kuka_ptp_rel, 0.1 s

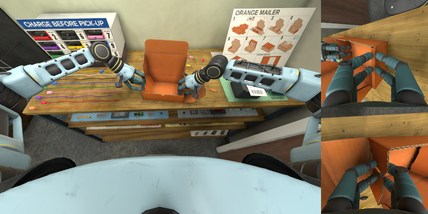R joints 84 56 -99 111 86 -52 -29, 478 -126 874, 20 40 -89, 6 90 42, 0, tips 17 -1 129, 19 11 132, -19 12 132, -19 -1 127. L joints 80 49 -87 97 113 -63 -58, 477 85 920, -7 -59 -80, 11 79 -60, 4, tips 19 9 129, 19 -11 129, -19 -11 129, -19 8 129. Torso joints 669. Base. Camera 115 -2 1351, 48 -1 -88, -2 -100 0

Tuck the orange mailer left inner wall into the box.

L: PTP_REL {A1 0.62, A2 -0.51, A3 -0.50, A4 0.20, A5 -1.14, A6 -0.32, A7 1.30}
L: GRIP(0.5)
